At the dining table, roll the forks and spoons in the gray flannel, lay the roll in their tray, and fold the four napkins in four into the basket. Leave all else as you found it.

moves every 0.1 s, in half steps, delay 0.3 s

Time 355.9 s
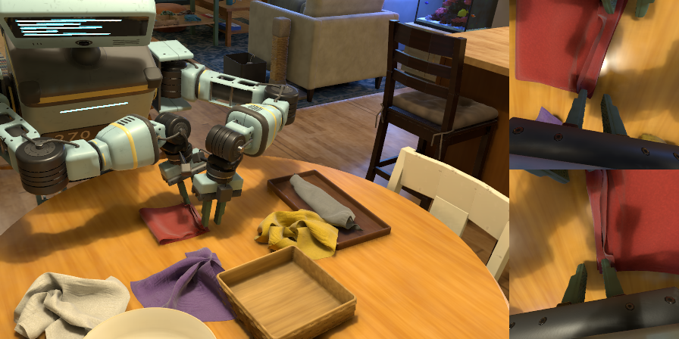C528 R467681537522597507416522450024e394631486 L481680509486599498585513551024e522626579

hold
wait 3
R501500498
hold
hold
hold
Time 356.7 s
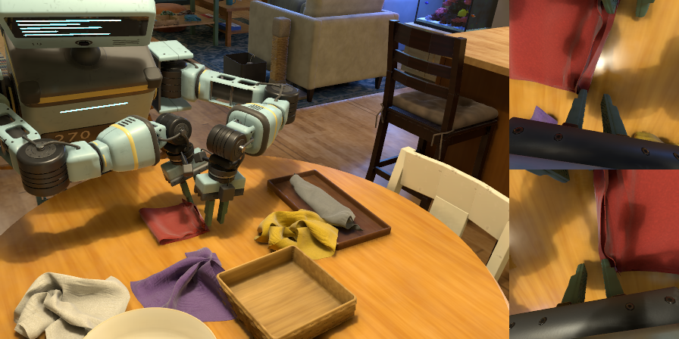C528 R469681538525597509417526450024e394632486 L483680510488599499585511551024e523625580

R504502501501500496500 L503502505501500498500
R507504504504500495500 L508506508501500496500
R510506507504500493500 L514508510504500495500
R516506511505500491500e499504502 L518508511504502495500
R516504511504500493500 L518506511504502495500
R514502508504498493500 L516504509502500494500
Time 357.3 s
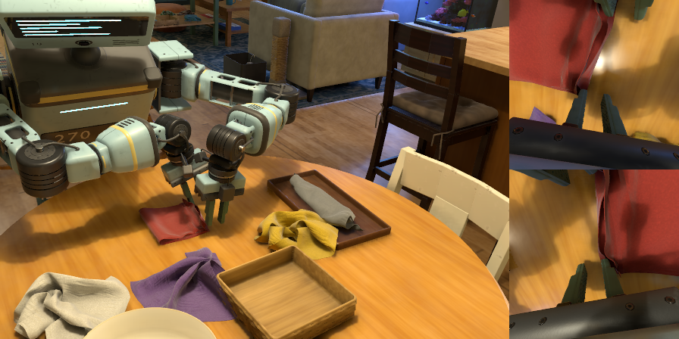C528 R470681538527596510418528450024e394633486 L483681511489599500586509551024e523625580

R512504508504498495500 L512502508
R509504505503500497500 L509500505501500498500
hold
hold
hold
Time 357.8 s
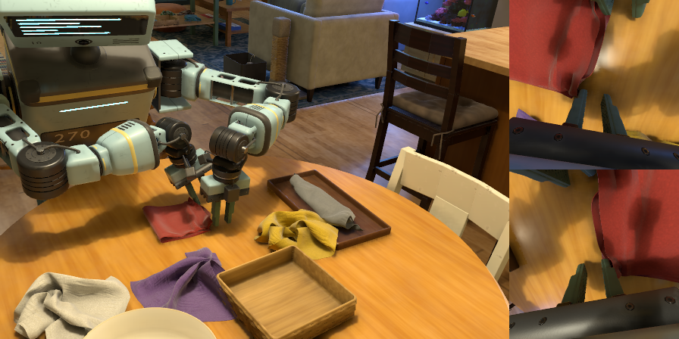C528 R474682541533594513420535451024e394634487 L487682513494600502586504550024e523625582

hold
R502482501 L505484504
R499458498497500503500 L509466505
R484436491493500509500 L505460504
R466430480492502514500 L499464504501500498500
R449438469491502516500e487448480 L499468502499500498500
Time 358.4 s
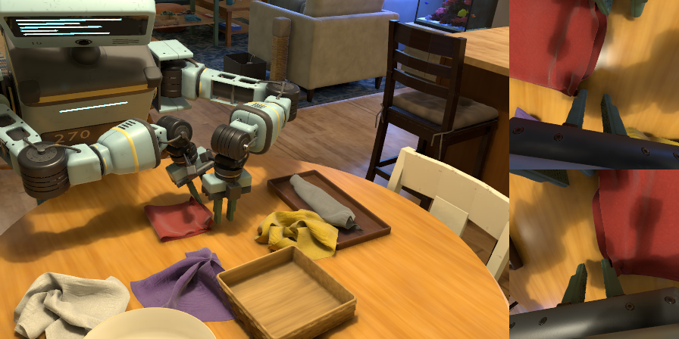C528 R474679541533593514420535451024e394634487 L489680514494600503586504550024e524624583

R436452461491500516500e473456470 L498476501e501482504
R428470455492496514500e462472464 L499484504498500499500
R425482450494492515500e451484459 L499488504
R423492447494490513500 L498492501498500499500
R426494446494490513500 L498492501
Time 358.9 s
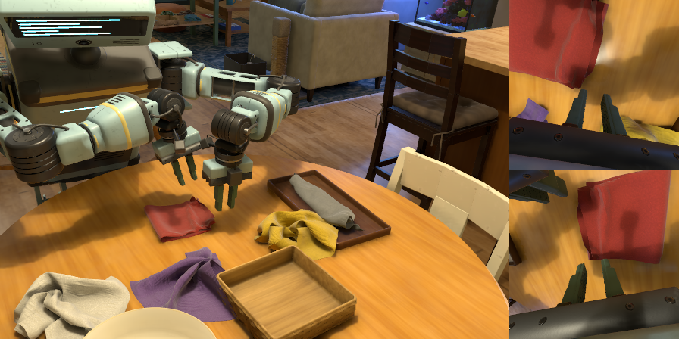C528 R462664534521598507416522449024e392622483 L489671515495600501586503550024e524620583

R426496444496490513500 L498494501499500498500
R429496443496492513500 L498496501
R429498441497492512500 L496498501498500499500
R430498439495490511500 L495498503
R432500439495488511500e433492473 L497498503498500499500
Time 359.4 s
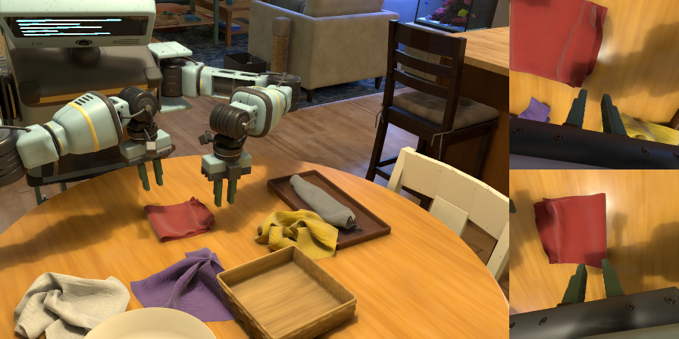C528 R442662519510599503420510441024e378620472 L488669515496600500586503550024e524619584

R434500440497486510500e430490476 L497498503
R437500437498484506500 L495500505
R440500433499480504500 L493500504
R445504430499478502500 L495502505
R450504428500478500500 L495500505
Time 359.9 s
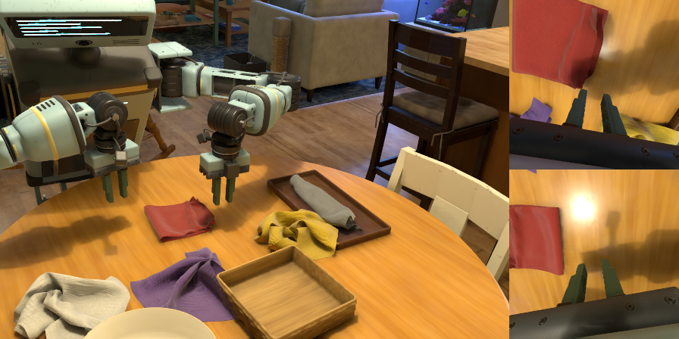C528 R424661503501600500426501433024e360619465 L487669516497600498586504550024e525619585

R450506428500480500500 L494500507
R454506429498480501500 L494500507
R462506435498482501500 L495500505
R470506444500484500500 L495500505
R477506456500488500500
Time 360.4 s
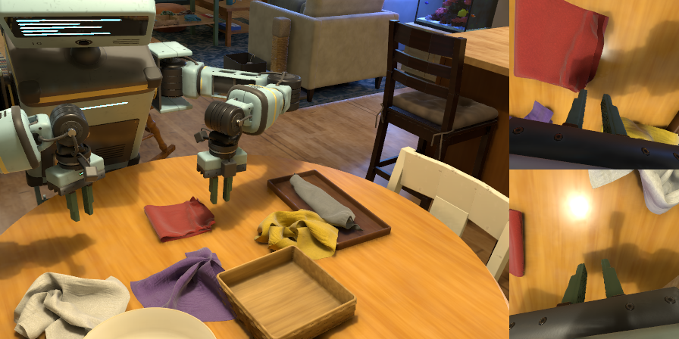C528 R411662485500600501439501421024e339621461 L486669517497600498586504550024e525619585

R483504470500492500500 L497500503
R492502485
R497500495
hold
hold
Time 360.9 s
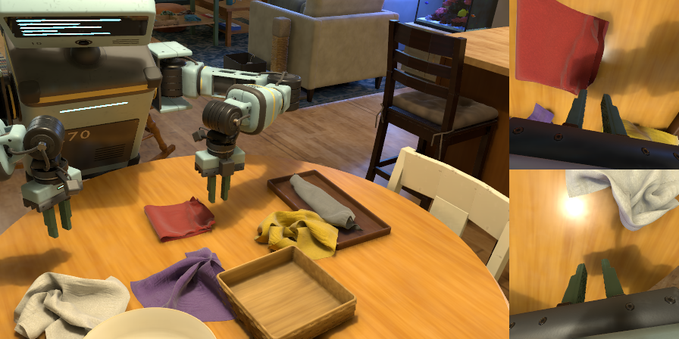C528 R404664472500600500450501413024e328622461 L484669518497600498586504550024e525619586

hold
hold
hold
R502500501
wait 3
L479500492495500495512
L454500485492502492500
L433500479489504489500
